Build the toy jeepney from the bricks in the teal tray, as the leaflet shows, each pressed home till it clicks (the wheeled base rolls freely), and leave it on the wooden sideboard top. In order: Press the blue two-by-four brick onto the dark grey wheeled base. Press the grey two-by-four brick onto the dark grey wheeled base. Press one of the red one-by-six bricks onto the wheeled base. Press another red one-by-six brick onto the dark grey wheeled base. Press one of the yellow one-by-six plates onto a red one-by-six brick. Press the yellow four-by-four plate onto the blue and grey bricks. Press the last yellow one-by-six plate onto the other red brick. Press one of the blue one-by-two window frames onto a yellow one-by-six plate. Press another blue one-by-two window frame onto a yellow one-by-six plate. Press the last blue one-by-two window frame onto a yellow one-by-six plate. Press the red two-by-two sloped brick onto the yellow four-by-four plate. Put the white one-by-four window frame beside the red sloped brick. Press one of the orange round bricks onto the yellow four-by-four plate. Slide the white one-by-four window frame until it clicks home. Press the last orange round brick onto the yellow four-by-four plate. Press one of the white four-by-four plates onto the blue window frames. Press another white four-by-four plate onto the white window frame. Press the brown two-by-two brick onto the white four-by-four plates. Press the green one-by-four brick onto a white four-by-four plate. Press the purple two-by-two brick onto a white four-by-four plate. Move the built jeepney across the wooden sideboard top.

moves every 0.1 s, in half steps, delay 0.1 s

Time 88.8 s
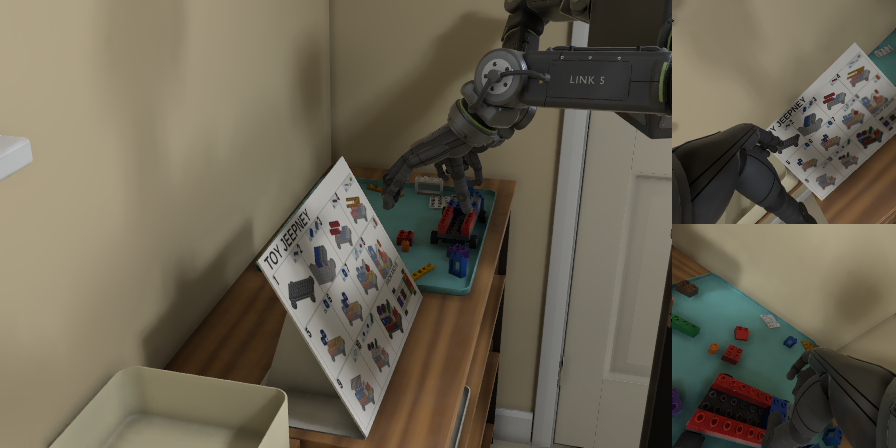C525 R560668672498600498417499556025t513514591i514567592m505537562r492534555l482532550e602584720 L530613517500600500595500469081t513510603i518411604m503410605r489410602l476412586e614560467

R467496557500548500500i500495500
R468498556500546500500
R473498549500540500500e479488497
R475498544501534498500e471482495
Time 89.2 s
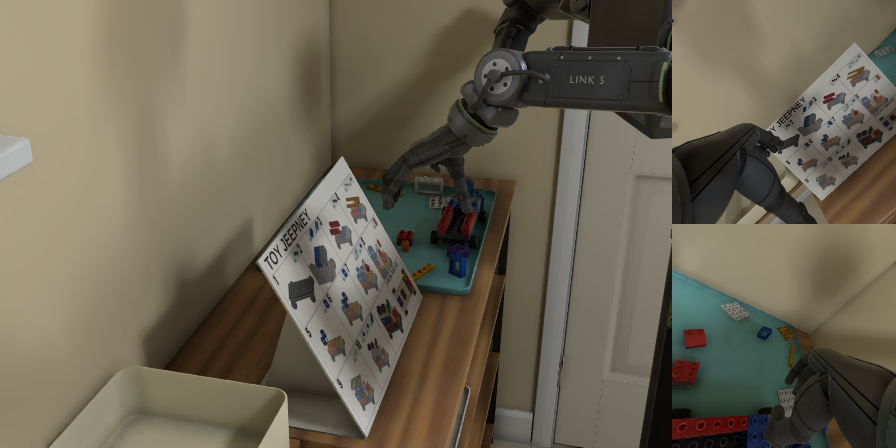C525 R554667683498600499437500578017t514518590i514559592m505537562r492534555l482532550e601582720 L530613517500600500595500469081t513510603i518411604m503410605r489410602l476412586e614560467

R476498542502532501500t500502500i500496499m500500499e468480494
R475498545502538501500t501502500i500499500m501500500e470486493
R472498551502542501500t501503499i501496498m500500499e472486494
R469498556501546498500t501501500i500502500m500500501e472486494
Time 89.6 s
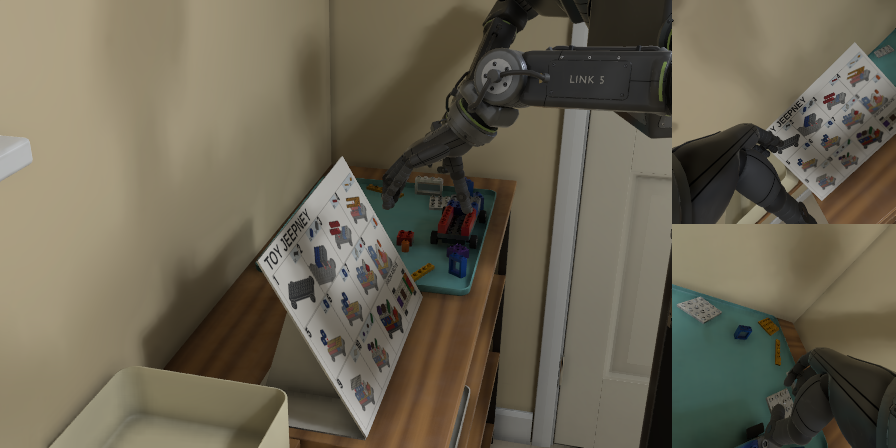C525 R550668690498600499456500590014t514520590i514557591m505537562r492534555l482532550e597579719 L530613517500600500595500469081t513510603i518411604m503410605r489410602l476412586e614560467

R467498557501546498500
R467498557501546498500t500499501
R467498557501546498500
R468498556500546500500
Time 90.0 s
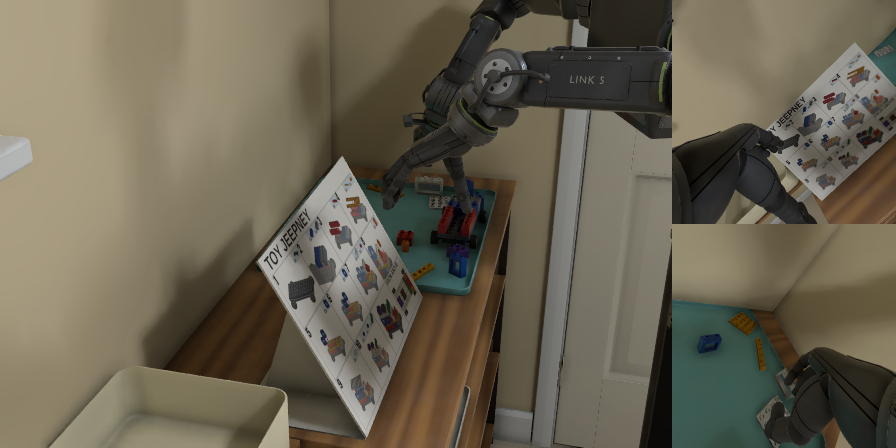C525 R544668701499600500483500599014t515521590i514558591m505537563r492534555l482532550e592577718 L530613517500600500595500469081t513510603i518411604m503410605r489410602l476412586e614560467

R468498556500548500500
R468502556500548500500e466502484
R468506556500546500500e460502481
R467514557500546500500
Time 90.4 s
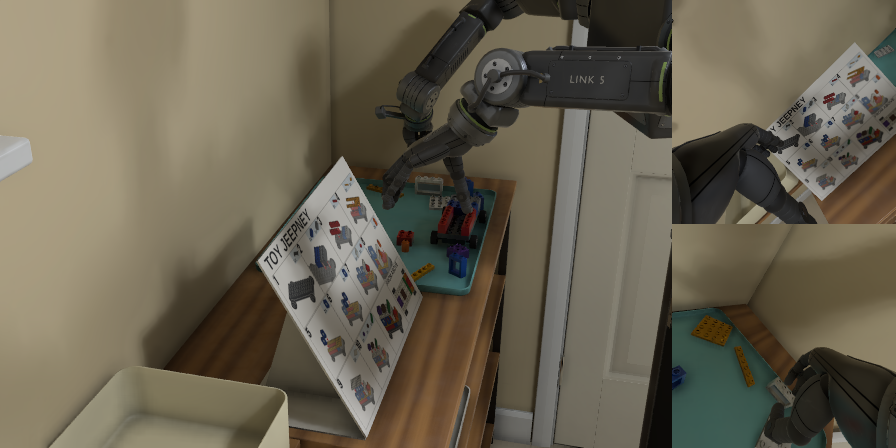C525 R538668711500600499512501599015t515520591i514559591m505537563r492534555l482532550e588578716 L530612517500600500595500469081t513510603i518411604m503410605r489410602l476412586e614560467

R469524558502546501500
R468542556502546501500
R468562554500544500500
R476582542500538500500
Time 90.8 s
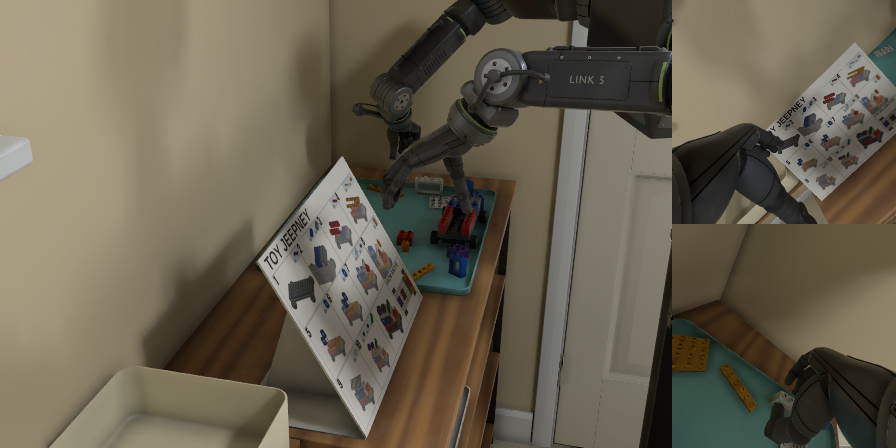C525 R532672721500600499540501592015t514520591i514559591m505537563r492534555l482532550e580580711 L530613517500600500595500469081t513510603i518411604m503410605r489410602l476412586e614560467

R484594530500528500500
R493586515502516501500
R499566506502508501500
R504538500
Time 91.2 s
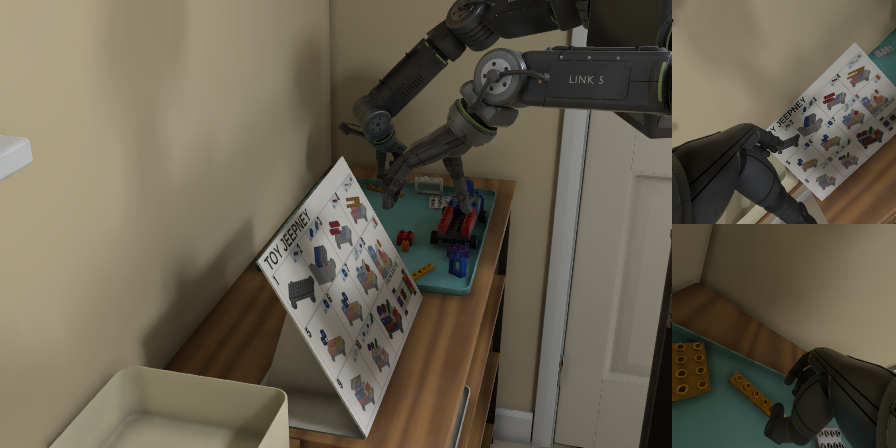C525 R528688728500600499558501582015t514520591i514559591m505537563r492534555l482532550e570593701 L530613517500600500595500469081t513510603i518411604m503410605r489410602l476412586e614560467

hold
R503504499
hold
hold
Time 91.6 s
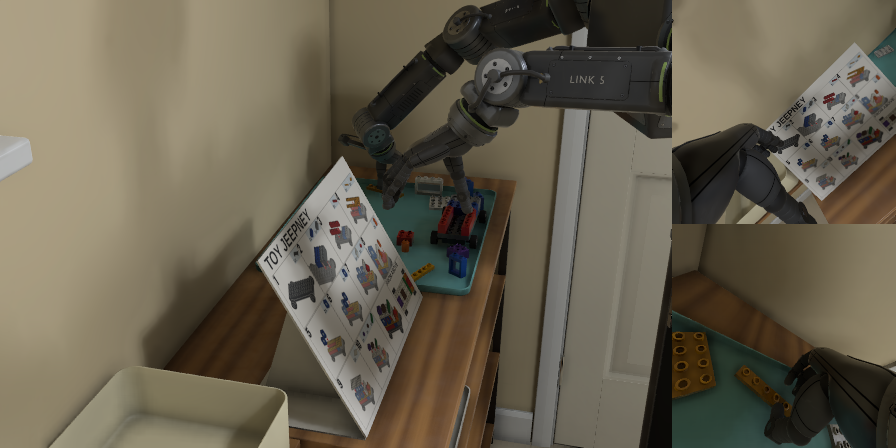C525 R528693728500600499559501581015t514520591i514559591m505537563r492534555l482532550e569597698 L530613517500600500595500469081t513510603i518411604m503410605r489410602l476412586e614560467

R502508496
R503518495502500501500
R503522497
R503520499
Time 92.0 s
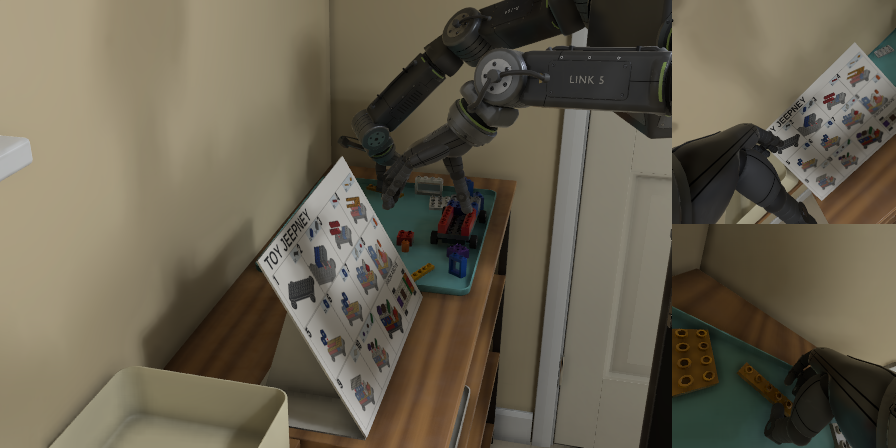C525 R528694727500600500558500581015t514520591i514559591m505537563r492534555l482532550e568598696 L530613517500600500595500469081t513510603i518411604m503410605r489410602l476412586e614560467

R503512499
hold
hold
Rt500503500i500498501
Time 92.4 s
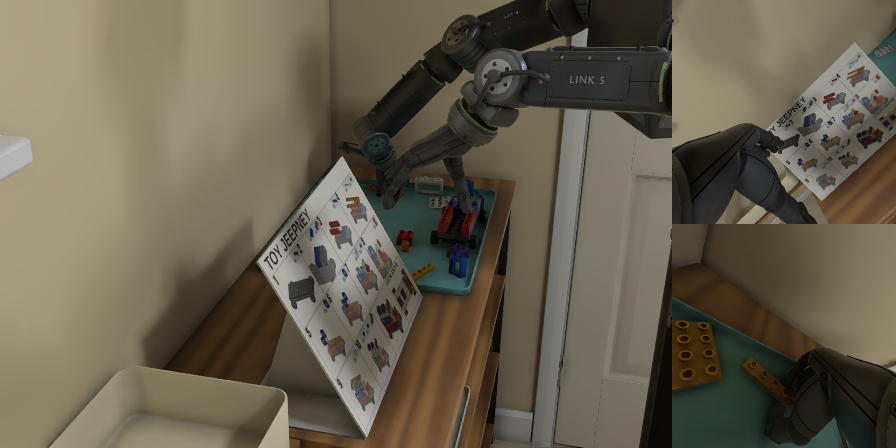C525 R528697727500600500559500581015t515520591i514558591m505537563r492534555l482532550e568601694 L530613517500600500595500469081t513510603i518411604m503410605r489410602l476412586e614560467

Rt500505500i500496501
Ri500496501
Ri500495500
Ri501495500
Rt500501500i501495500
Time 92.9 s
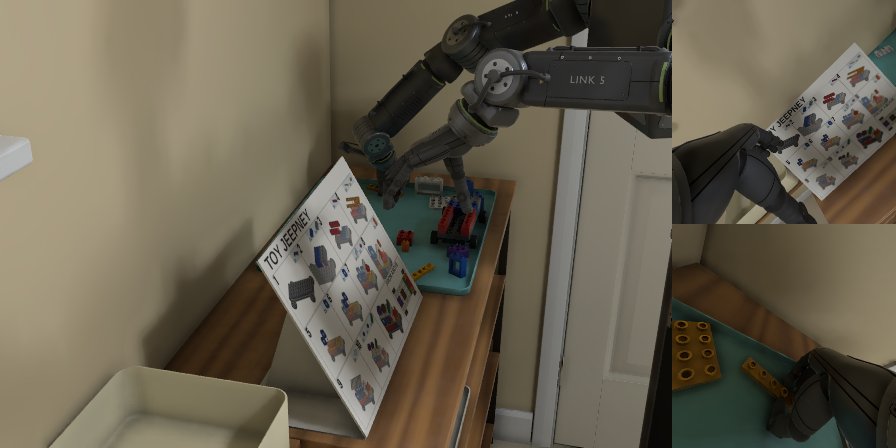C525 R528697727500600500559500581008t515525591i515554591m505537563r492534555l482532550e568601694 L530613517500600500595500469081t513510603i518411604m503410605r489410602l476412586e614560467

Rt500502500i500496501
Rt500500499i500499500m500500499
Rt500502498i500498498m500500498r500500498l500501499
Rt500504498i500497498m500500497l501500498
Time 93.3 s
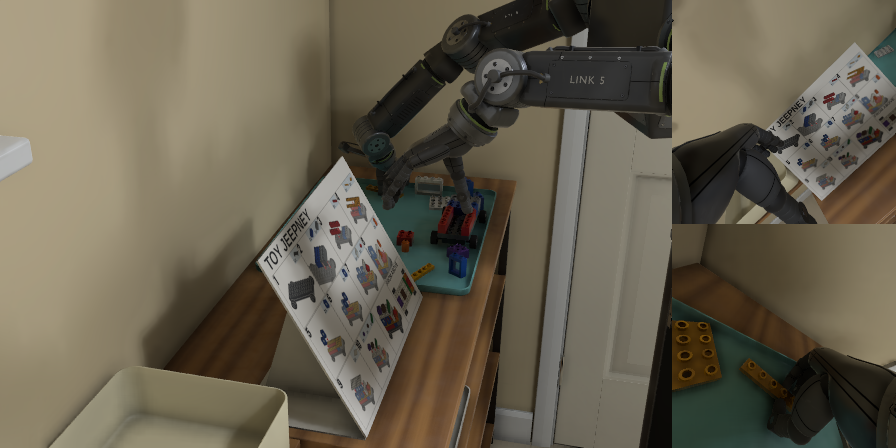C525 R528697727500600500559500581006t514525590i515551591m505537562r492534555l482532550e568601694 L530613517500600500595500469081t513510603i518411604m503410605r489410602l476412586e614560467

Rt501505499i501496499m500500497r500500497l501500498
Rm500500497l501500498
Rm500500497r500500498l500500498
Rt500505498i500495498r500500498l500500498
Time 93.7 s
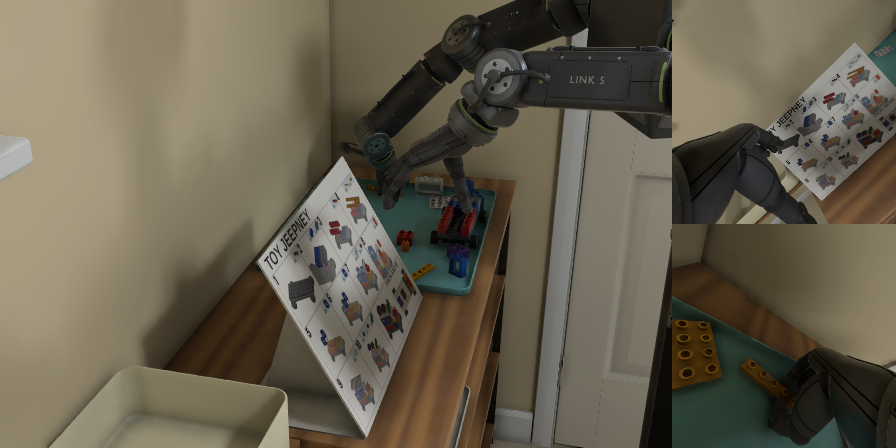C525 R528697727500600500559500581005t515526590i516550591m505537558r492534552l483533547e568601694 L530613517500600500595500469081t513510603i518411604m503410605r489410602l476412586e614560467

R500496500m500500497r500500498l500500498
R500480500
R503458499500496500500i501495498m500500498r500500498l500501498e503458528
R509428491500488500500m500500498r500500498
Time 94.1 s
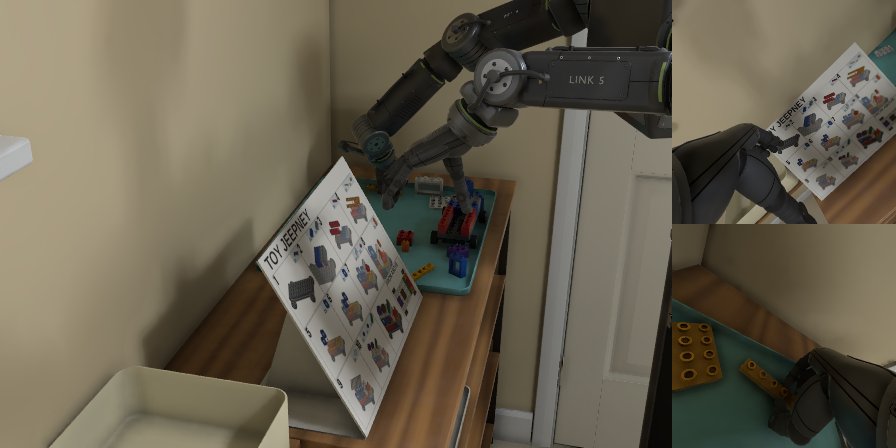C525 R528695727500600500558500581005t515526590i515550591m505537555r492534550l483533545e568600695 L530613517500600500595500469081t513510603i518411604m503410605r489410602l476412586e614560467

R514406480500478500500
R520408467500468500500
R524422458501460503500m500501499r499501499l500501499
R524446454501456503500
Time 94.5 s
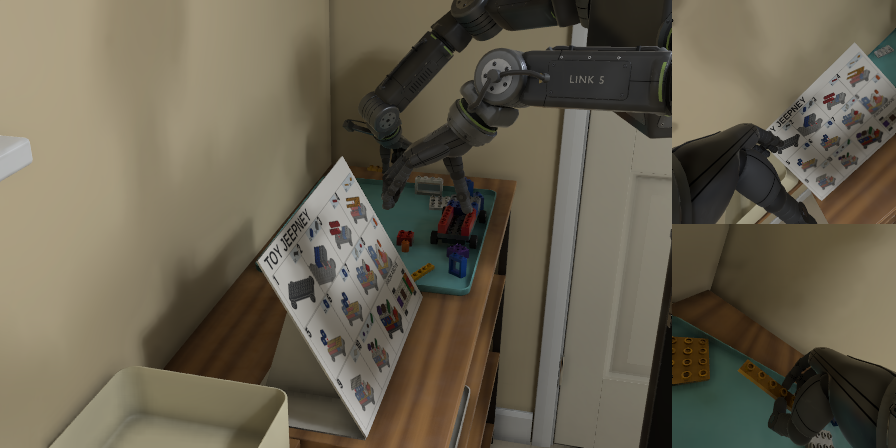C525 R530681723499600501546500589005t514526590i515550591m505537553r492534548l482534544e573586706 L530613517500600500595500469081t513510603i518411604m503410605r489410602l476412586e614560467

R525462452499456502500
R525474452500456500500
R525482452500456500500r500501499
R525488452499456502500
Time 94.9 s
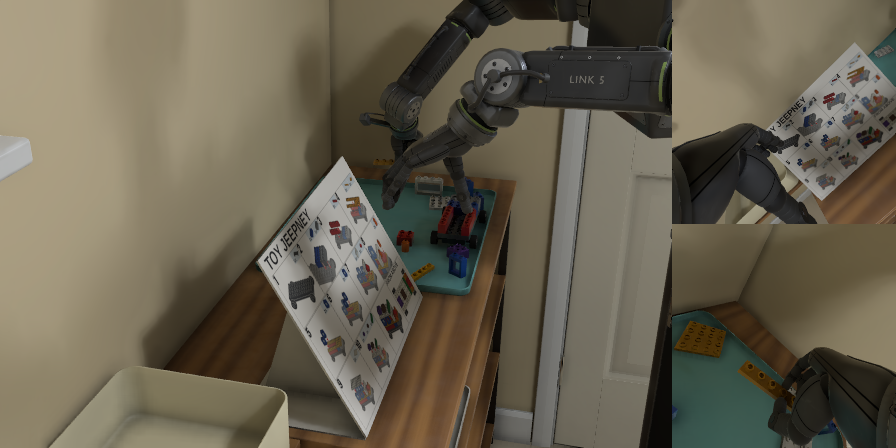C525 R534674715498600501520500598005t514526590i515550591m505538553r491535548l482535543e581580712 L530613517500600500595500469081t513510603i518411604m503410605r489410602l476412586e614560467

R525492450499456502500
R525496450499454502500
R525498452499454502500
R525500452499456502500
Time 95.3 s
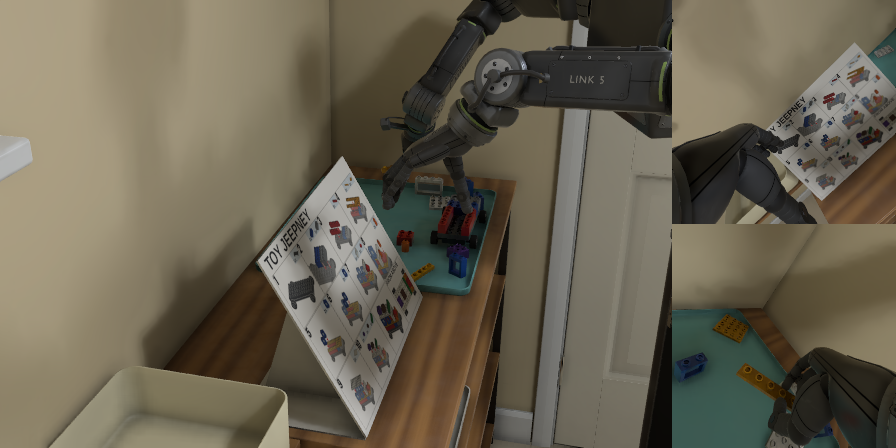C525 R538673706497600500492499600005t514526590i515550591m505538553r492535547l482535543e587579715 L530613517500600500595500469081t513510603i518411604m503410605r489410602l476412586e614560467

R525500452499456502500
R525500450499456502500
R525498452499456502500
R525498452497456501500
